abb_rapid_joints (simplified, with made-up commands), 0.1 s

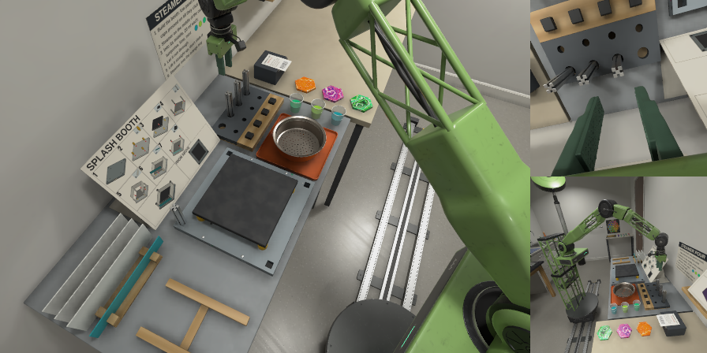R joints 9 58 68 0 54 -28, 1058 -161 246, 0 0 -100, -32 95 0, 38. Torso joints 815. Base. Camera 365 386 938, 36 -40 -84, -72 -69 2
MoveAbsJ [9.2,58.3,67.5,0.2,54.3,-28.0], v10, fine, tool0;
g_MoveTo 38.2;
Set_torso [815.1];
Set_base [0.0,0.0,0.0];

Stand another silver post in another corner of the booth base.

MoveAbsJ [9.2,58.1,67.5,0.2,54.5,-28.0], v150, fine, tool0;
Set_torso [794.9];
Set_base [0.0,0.1,0.0];
